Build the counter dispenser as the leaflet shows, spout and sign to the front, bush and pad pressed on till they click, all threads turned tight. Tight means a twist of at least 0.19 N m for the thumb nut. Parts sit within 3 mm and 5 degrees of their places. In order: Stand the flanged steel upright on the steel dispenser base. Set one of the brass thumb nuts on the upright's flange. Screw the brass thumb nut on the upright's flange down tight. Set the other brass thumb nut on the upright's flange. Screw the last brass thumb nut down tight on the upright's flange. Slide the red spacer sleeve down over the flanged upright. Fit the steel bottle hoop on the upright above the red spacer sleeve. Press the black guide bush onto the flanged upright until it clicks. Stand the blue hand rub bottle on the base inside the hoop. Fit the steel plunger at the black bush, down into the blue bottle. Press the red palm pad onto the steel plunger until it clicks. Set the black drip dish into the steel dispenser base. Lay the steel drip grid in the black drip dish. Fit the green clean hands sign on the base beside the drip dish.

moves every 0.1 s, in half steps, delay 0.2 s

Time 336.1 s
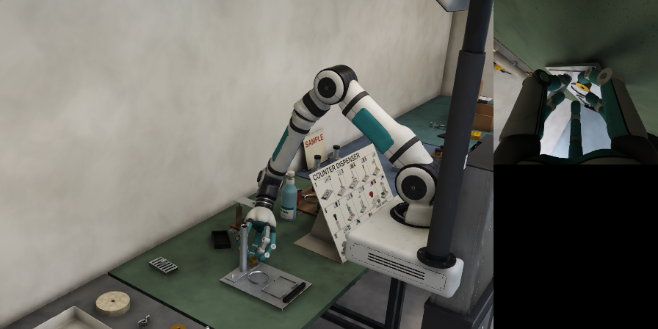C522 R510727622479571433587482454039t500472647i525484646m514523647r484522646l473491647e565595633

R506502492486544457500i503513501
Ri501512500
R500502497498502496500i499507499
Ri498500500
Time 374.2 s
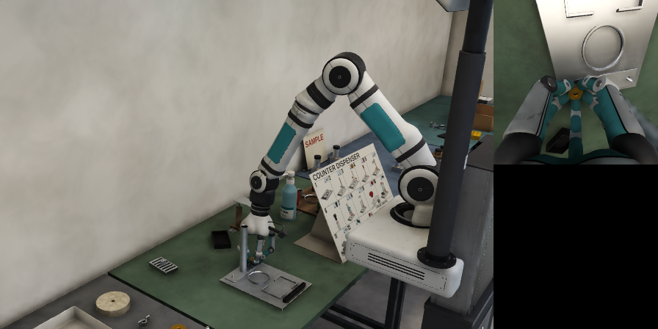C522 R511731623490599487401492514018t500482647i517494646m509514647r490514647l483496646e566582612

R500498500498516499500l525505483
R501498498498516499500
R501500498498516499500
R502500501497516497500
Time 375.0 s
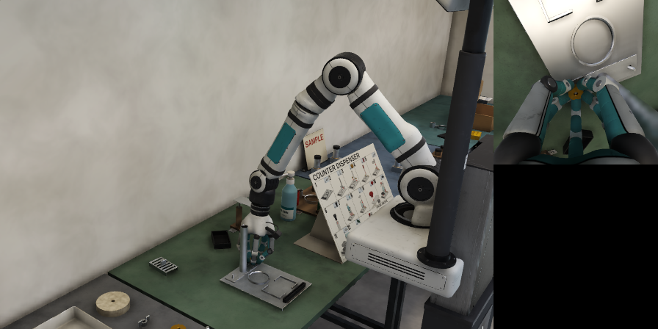C522 R511731623491599487407496537018t500482647i517494646m510514647r491513646l483496646e566582612

R503500500497516500500
R503500500497510500500
hold
hold
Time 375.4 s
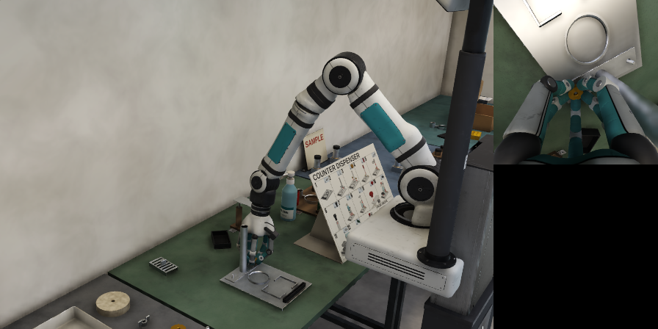C522 R511731623490599487412497547018t500482647i517494646m509514647r490513646l483495646e566582612

Rt500515492i481508488m489482488r511483488l520503488
Rt500505498i493503497m496494497r504494497l507501497
Rt500499500i501500500m500501500r500501500l499500500
R501500498
Rt500500499m500500499r500500499
Rt500500499i500500499m500500499r500500499l500500499
Rt500497499i503499499m502502499r499502499l498499499
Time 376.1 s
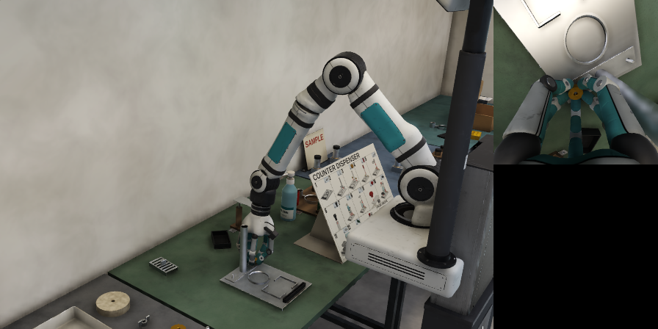C522 R511731623490599487412497547022t500480647i519493647m510516647r489515647l481495647e566582612

Rt500493499i507498499m505506499r496506499l494497499
Rt500493500i507498500m506506500r494508500l493496500
R502500501t500496500m504504500r496505500l495498500
Ri502500501r498502501l498499501
hold
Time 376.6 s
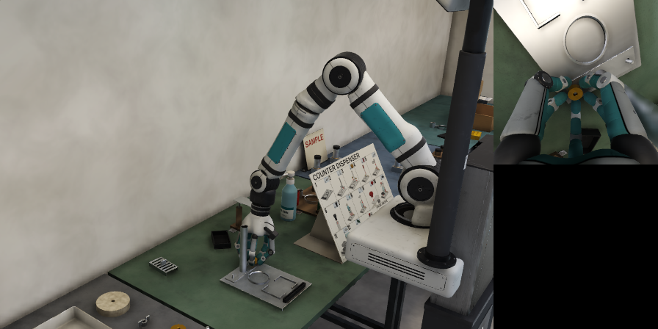C522 R511731622490599487412497547034t500474646i523492646m514520646r486520646l476493646e566582612

hold
R503500500503460505500t500503500i497501500m498498500r502498500l503501500
R503500500508426509500t500504501i495502500m498497501r503496500l505502500
R502500501506444508500i495502500r503496500l506502500
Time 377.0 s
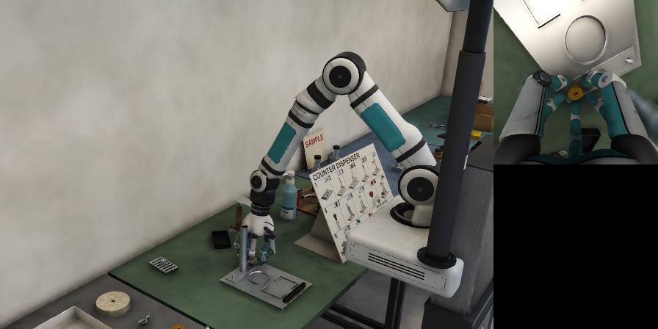C522 R511731623490599487411497545038t500473646i526492647m516521646r484522647l474492647e566582612

R500502500t500505500i495502500m497496500r503496500l506502500
R500502500500496500500t500506500i495502500m497495500r503496500l506502500
Rt500506500i494502500m496495500r503496500l506502500
R503500500t500501500i494502500m497495500r503495500l501500500
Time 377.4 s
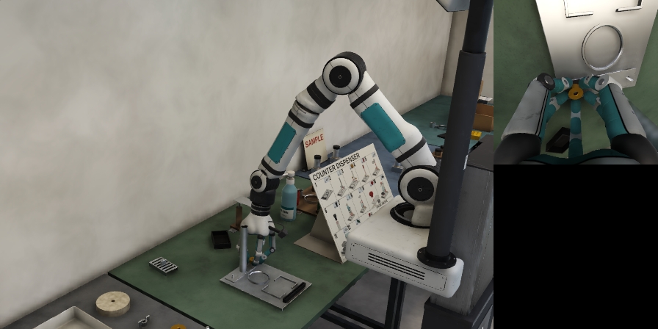C522 R511731623490599487401492513027t500479647i520494647m513518647r487517647l480494647e566582612

Ri499500499m496495499r503495499
Rt500507497i492502495m496494496r504495496l509503495
R502502501500502500500t500514493i482505489m490487490r509487490l520506489
R503502500500508500500t500517491i478507487m488484487r512484487l524508486
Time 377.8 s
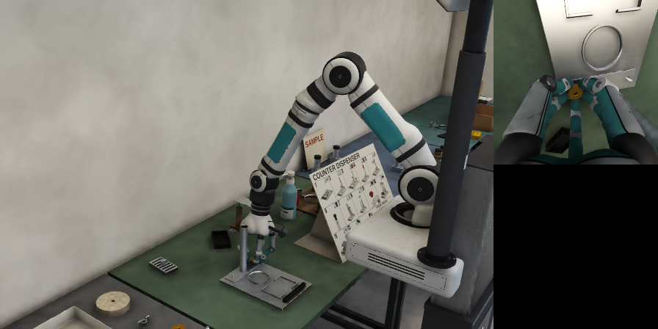C522 R511731623490599487401492513021t500480648i518494648m510514648r489514648l481494648e566582612

R502500501498512499500t500516491i478506487m488483487r511483488
R500498500498516499500m487483487
R500498500498516499500t500516491i478506486m487482486
R500500500498516499500t500518490i475507484m485481484r512480486l525507484
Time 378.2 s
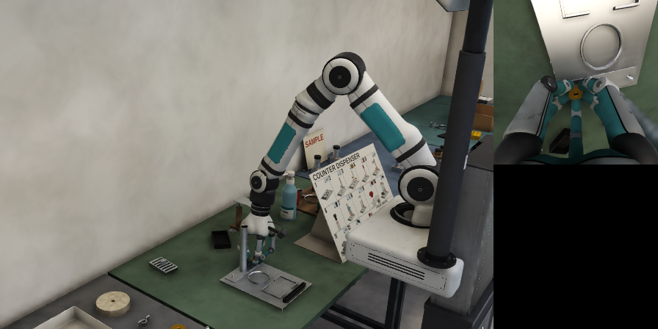C522 R511731623490599487402493519019t500482647i517495647m511513647r491515646l483495647e566582612

R500500500498516499500t500520488i473508482m483479482r513477483l528507482
R500498500498518499500t500521488i472509481m482479481l529507481
R501498498497518497500l528506481
R501498498497516497500r512477483
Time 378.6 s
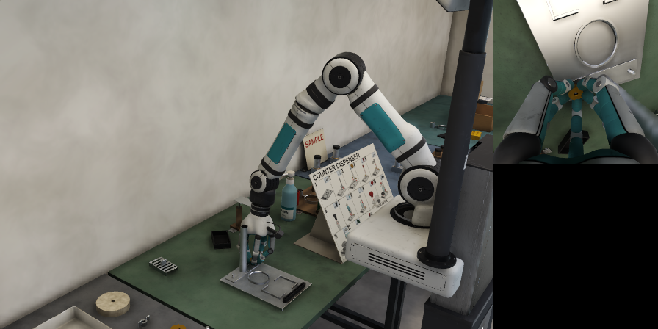C522 R511731623490599487405495530018t500482647i517494647m511513646r492515646l483496647e566582612

R500498500498516499500
R501498498497516500500
R501498498497516500500r511476483
R500498500498512499500
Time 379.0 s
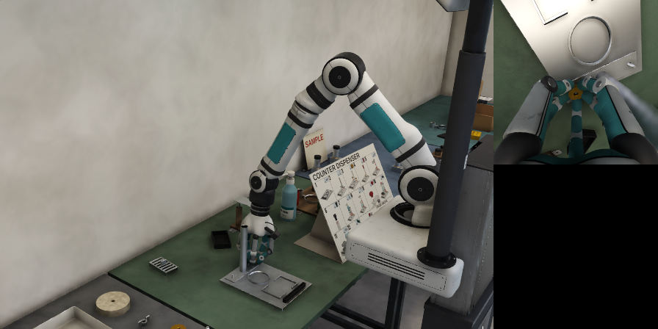C522 R511731623491599487409497542018t500482647i517495647m511513646r492515646l483495647e566582612

hold
hold
Rt500516491i479508486m485484487r509482488l522504487
Rt500506497i492503496m495494496r503493496l508502496
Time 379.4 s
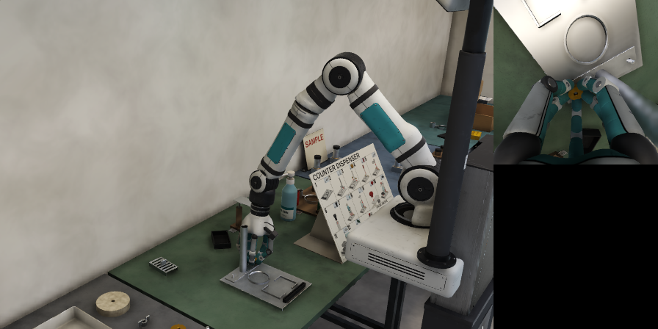C522 R511731623491599487412498547018t500482647i517494647m511513646r492514646l483495647e566582612

Rt500499500i500499500m501500500r500501500l500501500
Rl499500500
R501500498i501500500m500501500r500501500
Rt500500499m500501499r500500499l500500499
Rt500498499i503500499m501502499r498502499l499499499
Rt500494499i506499499m503505500r495505500l494497499
Rt500493499i507498499m504506500r494506500l493496498
Rt500496500i505498500r496504501l494497500
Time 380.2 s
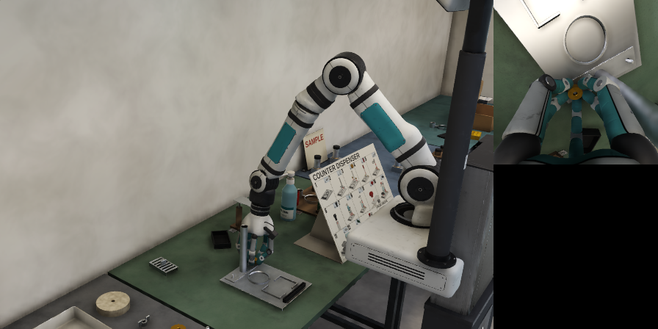C522 R511731623490599487412498548024t500479647i519494647m512515646r490517646l480495647e566582612

Rm501503500l498499500
Ri501500500
hold
Rm500501500r499499500
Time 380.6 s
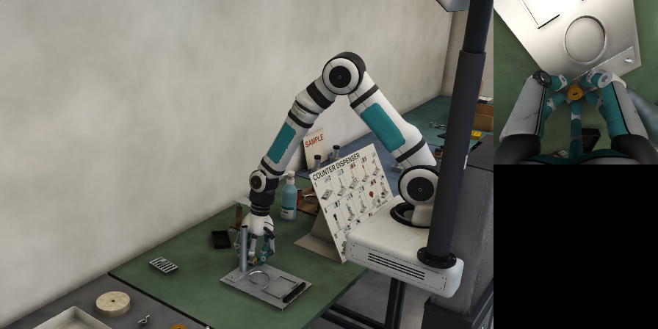C522 R511731623490599487412498548037t500473647i525492646m515521646r484522647l474492646e566582611

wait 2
R502500501503460505500t500504500i497501500m498498500r502497500l502501500
R502500501507426511500t500505500i496501500m497497500r503496500l504501500
R503502500506444508500t500505500i496501500m497497500r503496500
R503502500503478503500t500505500i495501500m498496500r504496500l504501500
Rt500505500i496501500m498496500r503496500l504502500
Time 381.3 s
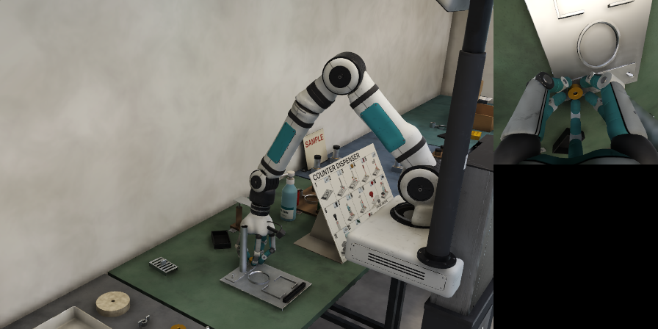C522 R511731623490599487402492517031t500477647i523493646m514519646r486519647l477492646e566582612

Rt500505500i495502500m498496500r503496500l504502500
Rt500500499i495502500m497496500r503495500l504502500
Ri495502500m498498500r501499499l504501500
Rt500503499i498501499m499499499r502497498l501500499
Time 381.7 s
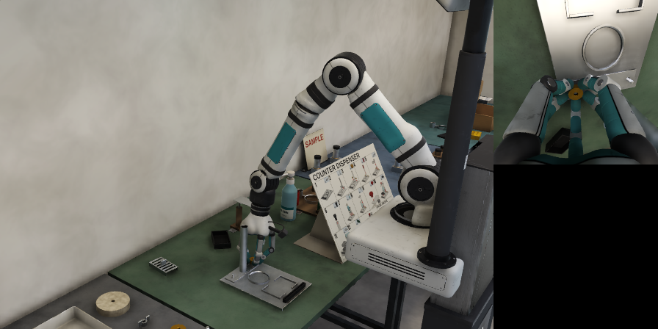C522 R511731623490599487401492513022t500481648i518494647m512516647r489515647l481494647e566582612

R502500501500502500500t500511496i489504493m493491494r508489493l511503494
R502500501500508500500t500518491i479507486m487483487r514481486l520506487
R502500501498512499500t500521488i473509481m484478482r517476481l526508483
R500500500498516499500
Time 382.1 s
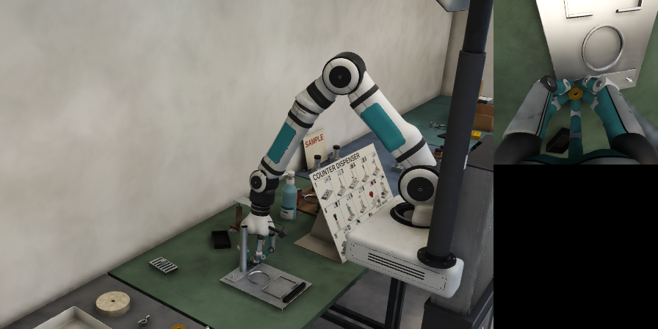C522 R511731623490599487401492514020t500482647i517494647m511515647r490514647l482495646e566582612

R500500500498516499500l524506484
R500498500498516499500i475510482l524505484
R500498500498516499500m484479483l524504484
R500500500498516499500
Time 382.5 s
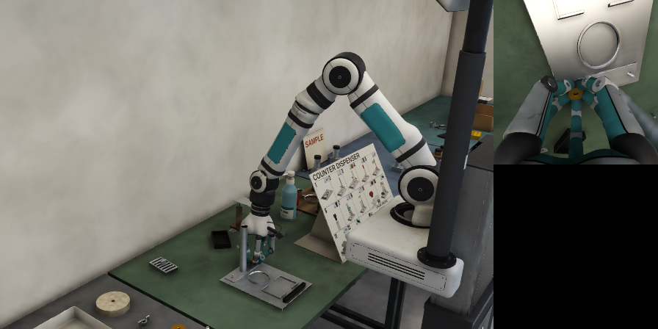C522 R511731623490599487403494525018t500483647i516493646m511514646r491514647l483496645e566582612

R500498500497516497500i475512482m483480483r513476482l524503485
R500498500496518499500
R501500498497518500500i476514481m482481483r512475482l524501485
R501498498498518499500
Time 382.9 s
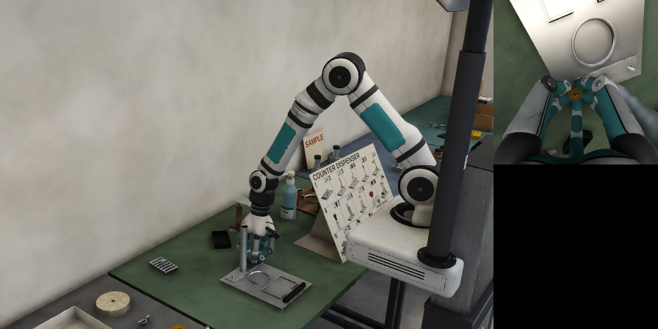C522 R511731623491599487407496536018t500483647i516492646m512513646r493515646l483497645e566582612

R500498500498516499500i476515481r511475482l525499485
R500498500498510499500
hold
Ri476516481m481482483l525499485
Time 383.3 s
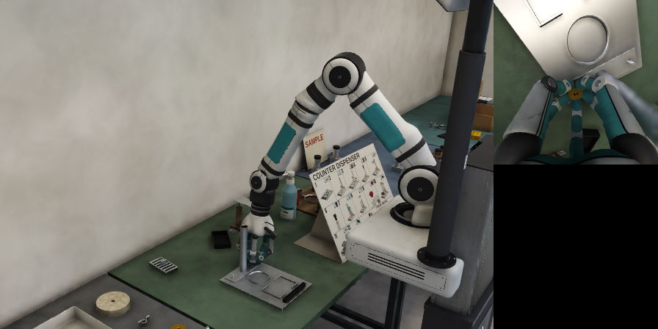C522 R511731623490599487411497546018t500483647i516492646m512513646r492514646l483497645e566582612

hold
Rt500515491i480510487m486486488r510481487l520499489
Rt500505498i493504497m495495497r503493497l507500497
Rt500499500i500499500m501500500r500501500l500501500
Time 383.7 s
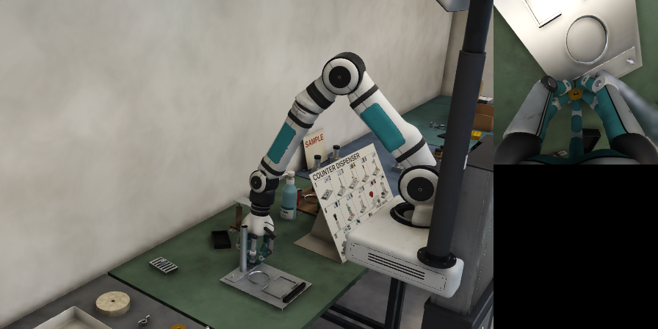C522 R511731623490599487412498547019t500482647i516492647m512513646r492515647l483496646e566582612

R501500498l500501500
Rt500500499i501500499m500501499r500501499l500500499
Rt500500499r500500499l500499499
Rt500498499i503500499m501503499r498502499l498498499
Rt500493500i507500500m503506501r494506500l494496500
Rt500493500m503507501r493506500l492495500
Rt500496500i505501501m502505501r495504501l494497501
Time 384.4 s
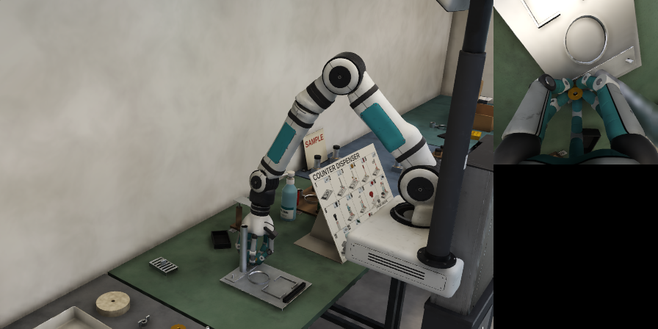C522 R511731623490599487412498547024t500479647i518491646m513515645r491517646l480496646e566582612

Rr498501500l498499501
Rl501500501
Ri501500500
hold
hold
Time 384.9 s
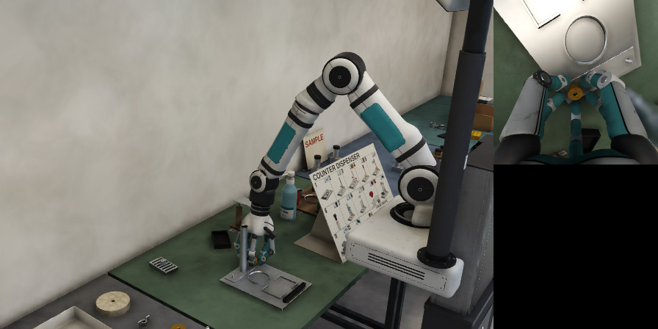C522 R511731623490599487412498547037t500473647i525492647m516521647r485522646l474492647e566582612

R502500501505460507500t500503500i496502500m498497500r501498500l503501500
R502500501507426511500t500505500i495502500m497496500r502496500l505501500
R503500500505444507500t500505500i495502500m497496500l505501500
R503502500503480503500t500505500i494502500m496496500r502496500l505501500
Rt500505500i494502500m496496500r503496500l505502500
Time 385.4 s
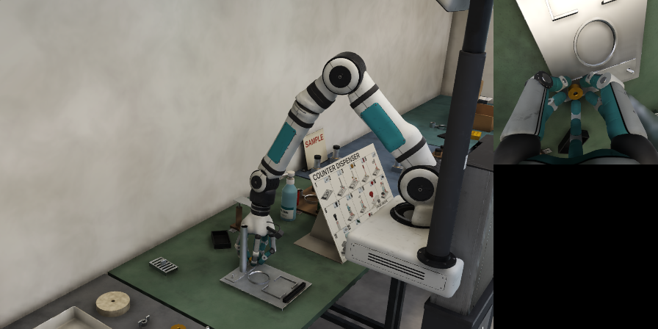C522 R511731623490599487403493522033t500476647i523493647m515519647r486520646l477493647e566582612

Rt500505500i494502499m497496500l505502500
Rt500500499i498500499m497495500r503496500l506502500
Rt500502499i496501498m498498498r501499499l503501498
Rt500509496i486504493m492490493r507491494l512504493
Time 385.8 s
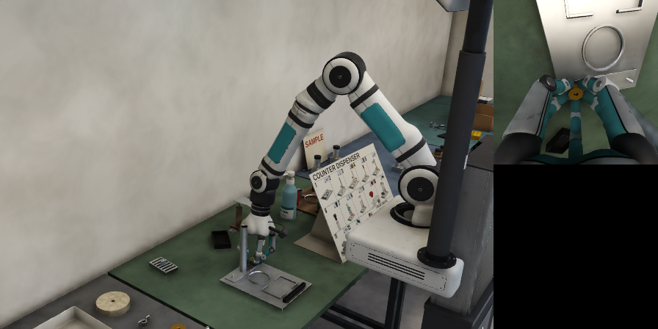C522 R511731623490599487401492513023t500481647i518494648m511515647r488516647l481494647e566582612

Rt500516492i477508486m487482486r512484488l521507486
R500500500498506499500i479507487m488483488r511485489l520506488
R500498500498512499500
R500498500498516499500t500514492i479506487m487483487r512484489l521506487
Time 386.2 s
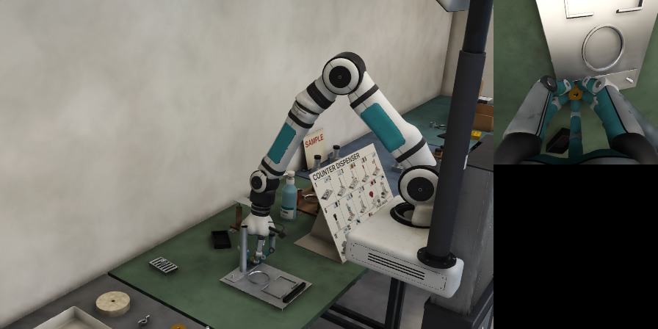C522 R511731623490599487401492514020t500482646i516495647m510514647r489514646l483495647e566582612

R500498500498516499500t500515491i477507485m486482486r512484488l522506486
R502498501498516499500i478508485l522505486
R502498501498516499500t500516490i477509484m484482485r512482487l524505485
R502498501498518499500i477510484l524504485
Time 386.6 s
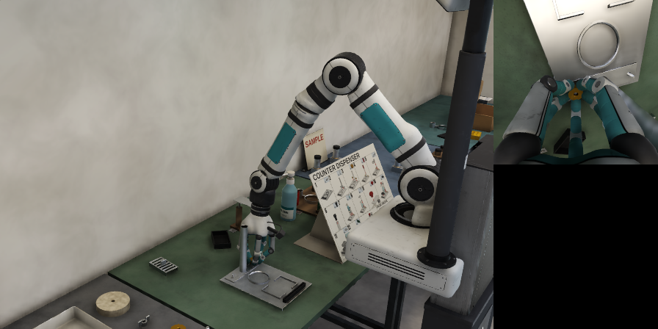C522 R511731623490599487403494525019t500483646i516494647m511513646r490515646l483496646e566582612

R500498500498518499500t500518490i475511482m481481483r512479485l526504483
R500498500498516499500t500518489i474512481m480480481r512478484l528503482
R502498501497516497500i474513481m479481481l528502482
R502498501497516497500i475514481l528501482
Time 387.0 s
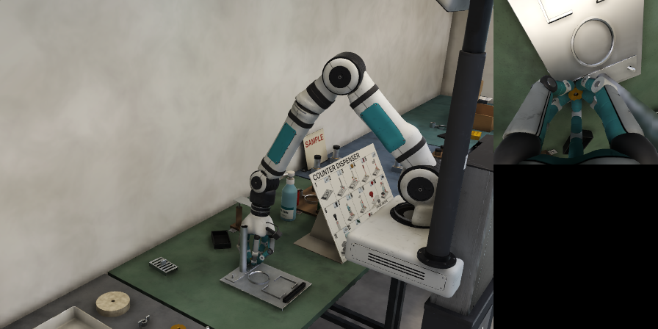C522 R511731623490599487407495537018t500483646i515493647m512512646r491515645l483497646e566582611

R502498501498516499500
Ri475515481m477483481r510477484l529499482
R500498500499506502500
Ri476516481r509477484l529498482
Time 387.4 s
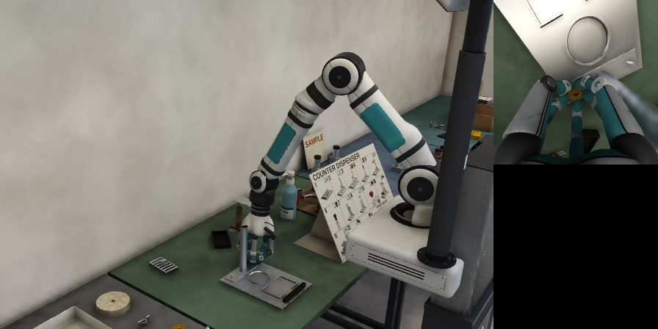C522 R511731623491599487411497546018t500483646i515492647m513511646r492515645l483497646e566582612

hold
Rt500514492i480510487m485485487r509483489l522502487
R502498501t500505498i493505497m493495497r503494497l508500497
Rt500499500i501500500m500501500r500501500l499500500
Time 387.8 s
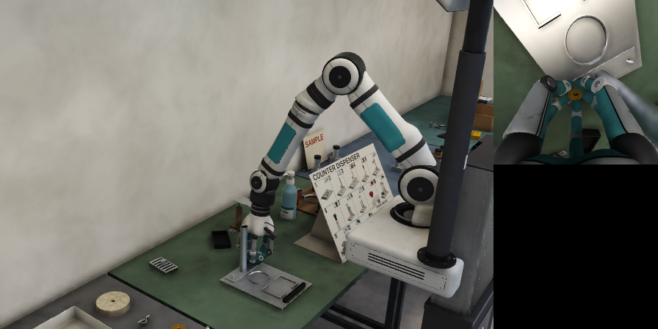C522 R511731623490599487412497547018t500483646i515492647m513511646r492515645l483497646e566582612

Rm500501500
R502500501500500500500t500500499m500501499r499500499
Rt500500499i500501499r499500499l500499499
Rt500498499i502500499m501502499r498502500l498499499
Rt500493500i508499499m503507500r495505501l494496500
Rt500492500i510500499m502508500r495505501l494496500
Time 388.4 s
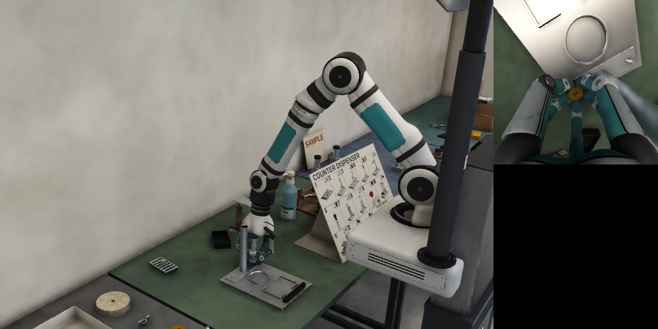C522 R511731623490599487412497547023t500480646i517491647m514513647r491517645l480497647e566582612

Rt500496501i507501500r496503501
Ri503501500m500503500l498498500
hold
Rr499500500
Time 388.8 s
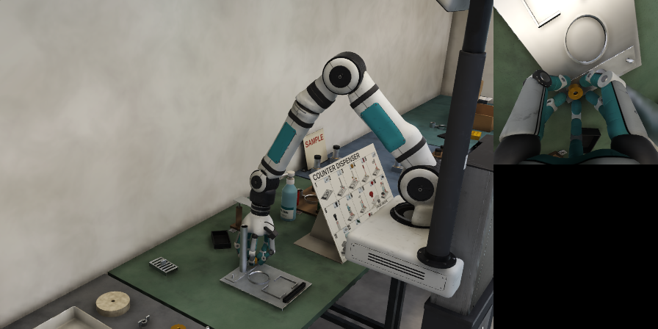C522 R511731623490599487412497547036t500473646i525491646m516520646r486521646l475493646e566582612

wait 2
R501500498503460505500t500504499i498501500m498498500r502497500l503500500
R501500498508426509500t500506499i496501500m497497500r502496500l504501500
R502500501506444508500t500505500r502496500
R502502501t500504500i496501500m497497500r503496500l504501500
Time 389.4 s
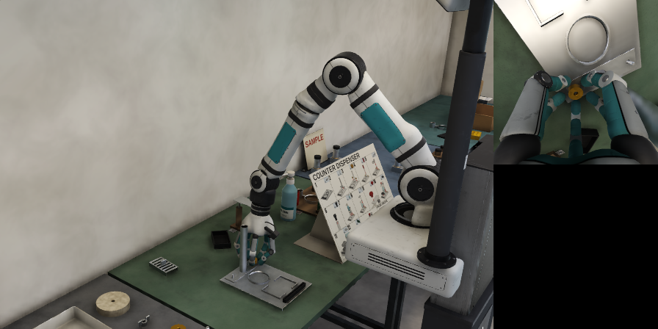C522 R511731623490599487407496537036t500474647i525492646m516521646r485521646l475492646e566582612

Rt500504500i496502500m497497500r503496500l504501500
R501500498500500500500t500505500i496502500m497496500r503496500l504501500
Rt500499500i496502500m497496500r503496500l504501500
Ri496501500m497496500r500500499l504501500
